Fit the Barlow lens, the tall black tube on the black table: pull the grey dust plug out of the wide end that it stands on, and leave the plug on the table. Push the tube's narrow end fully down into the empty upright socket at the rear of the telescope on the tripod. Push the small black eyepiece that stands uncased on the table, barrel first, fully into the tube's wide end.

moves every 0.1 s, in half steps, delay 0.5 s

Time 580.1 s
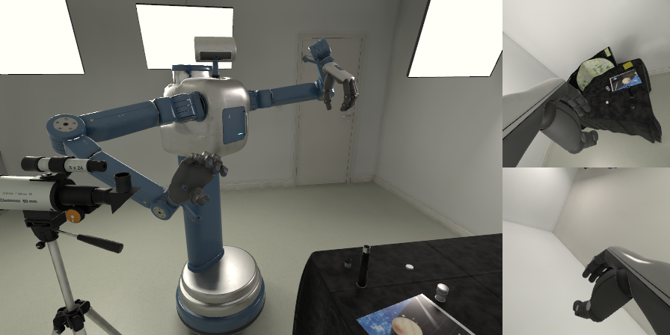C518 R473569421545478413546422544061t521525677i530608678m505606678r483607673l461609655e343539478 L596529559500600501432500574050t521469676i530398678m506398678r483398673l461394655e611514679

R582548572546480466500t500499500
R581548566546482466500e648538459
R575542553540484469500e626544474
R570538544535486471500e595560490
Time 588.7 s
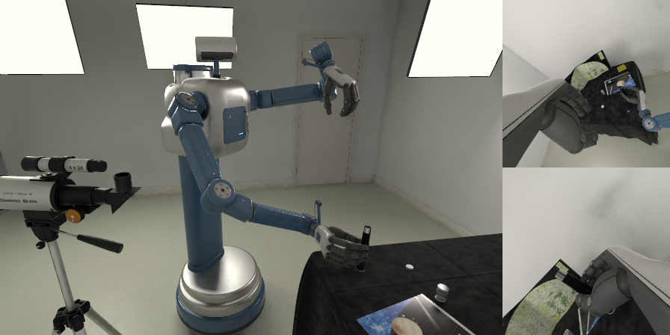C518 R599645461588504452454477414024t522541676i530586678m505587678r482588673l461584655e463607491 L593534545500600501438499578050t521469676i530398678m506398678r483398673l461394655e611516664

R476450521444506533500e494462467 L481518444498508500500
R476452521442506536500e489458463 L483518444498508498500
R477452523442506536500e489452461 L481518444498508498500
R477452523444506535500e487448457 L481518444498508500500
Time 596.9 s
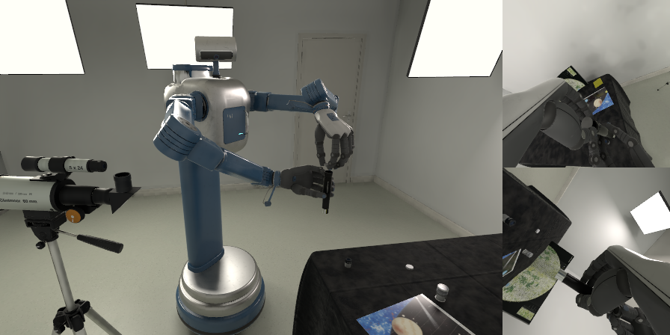C518 R570604485560501420580502560024t522541677i529586678m506587678r483588673l461584655e441539453 L569572484500600500453500588027t521460676i529414678m506410678r483418673l461415655e598532614

L533496524
L542496531e516498532
R498496502e504498501 L548494532e518500534
R492492497 L551492534e517502538
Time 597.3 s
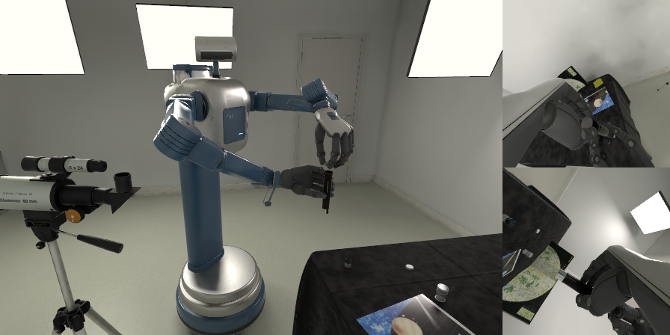C518 R570605485560501420580502560024t522541677i529586678m506587678r483588673l461584655e441539453 L570572485500600501453500588027t521460676i529414678m506410678r483418673l461415655e599532615

R483482492500498500500 L551494534
R463474478500494500500t501509498 L549496536
R447456464500492500500 L549494534
R431444452498490500500e377452487 L544500531
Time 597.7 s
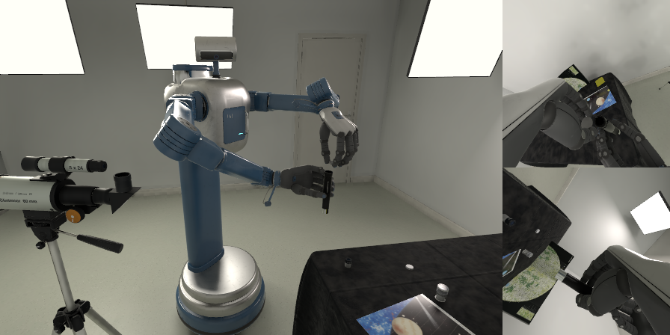C518 R570605485560501420580502560024t522541677i529586678m506587678r483588673l461584655e441539453 L577571489500600501453500588027t521460676i529414678m506410678r483418673l461415655e602532621

R421438446498488500500e357454498 L542508527
R418436442500486500500e340462508 L537520522500498500500
R418438442500488500500 L532530514t500493499i500504499
R422438443500488500500 L525542509500496500500m500503499
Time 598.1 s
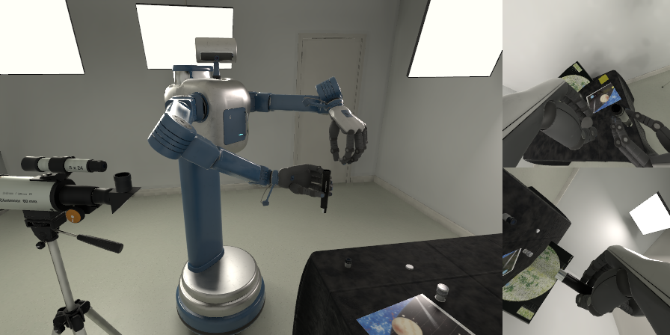C518 R565601482562502422578502562024t522541677i529586678m506587678r483588673l461584655e429535451 L588571495500600500454500589027t521460676i529414678m505410678r483418673l461415655e605532630

R422438443500488500500 L523548505t500495499i500503499
R422434443500488498500 L521552503500496500500
R420434444498488498500 L518552502
R433446452498490500500 L514542502500498498500
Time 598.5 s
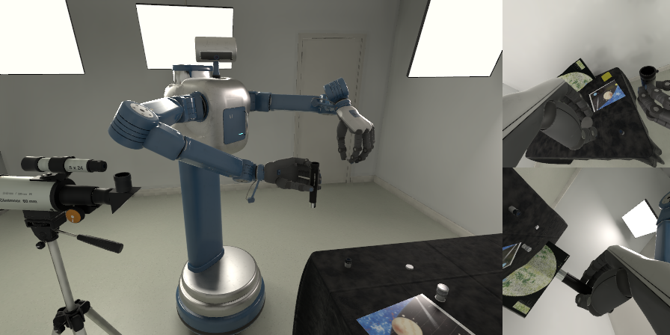C518 R550589471569502428572502569024t522541677i529586678m506587678r483588673l461584655e397527452 L596573500500600500453500588027t521460676i529414678m505410678r483418673l461415655e607535635

R453464466498494500500 L510528503500498498500
R469474476500496500500 L510520503
R473476479500496500500 L510518503498498500500
R471474479 L506518503e498508496
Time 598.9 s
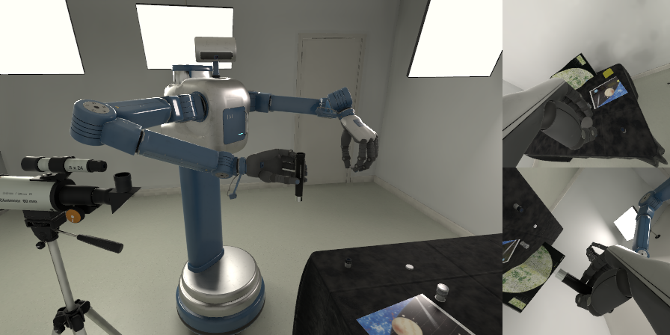C518 R533575458576501435565502576024t522541677i529586678m506587678r483588673l461584655e365530463 L601585500500600501451499587027t521460677i530415678m505411678r483418673l461415655e607541636

R471474481498496500500 L504516503e497506494
R471474481 L504516503e497508492
R471478479500496500500 L507518505500498500500e497512492
R471476479e483492512 L506516503e497512492
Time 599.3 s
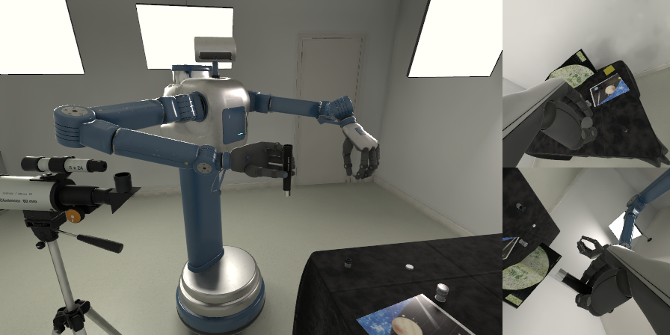C518 R525570453579502438562502579024t522541677i529586678m506587678r483587673l461584655e352533471 L603590500500600501450499587027t521460677i530415678m505411678r483418673l461415655e607544637

R471476481500496500500 L506514503e497508494
R472476483500496500500 L506514503
R467472478500496500500 L509516505
R456462469500494498500 L510526503500498498500
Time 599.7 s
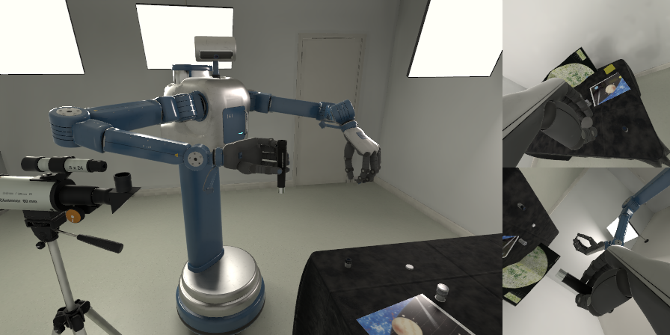C518 R520566449580502440560503580024t522541677i529586678m506587678r483587673l461584655e346534475 L605594500500600501450499586027t521460677i530415678m505411678r483418673l461415655e607545637

R443452461500492500500 L514538502500496500500
R431446450500490500500 L516546502500496500500
R427440447500488500500 L519550504498496500500
R425438445 L521552503
